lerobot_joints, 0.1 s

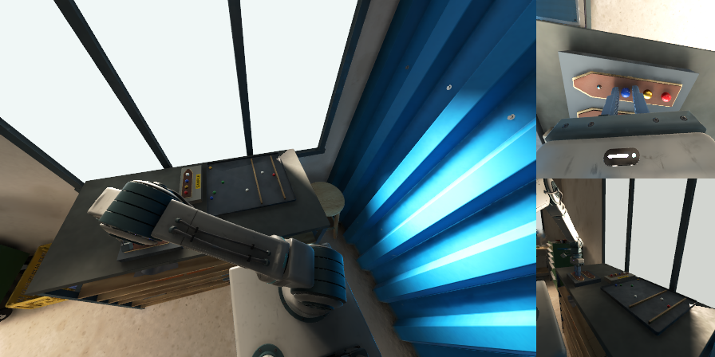R joints -66 58 -12 76 14 47 37, 382 532 50, 0 0 -100, -22 97 0, 23. Torso joints 543. Base. Camera -2 132 770, 62 -15 -77, -24 -97 0
{"j1.pos": -66.1, "j2.pos": 58.1, "j3.pos": -12.3, "j4.pos": 75.9, "j5.pos": 14.3, "j6.pos": 47.3, "j7.pos": 36.9, "grip.pos": 21, "t1.pos": 543.3, "forward.pos": 0.0, "left.pos": 0.0, "turn_left.pos": 0.0}

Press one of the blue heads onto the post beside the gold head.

{"j1.pos": -66.3, "j2.pos": 56.7, "j3.pos": -12.5, "j4.pos": 76.1, "j5.pos": 14.0, "j6.pos": 48.5, "j7.pos": 37.1, "grip.pos": 21, "t1.pos": 543.4, "forward.pos": 0.0, "left.pos": 0.0, "turn_left.pos": 0.0}
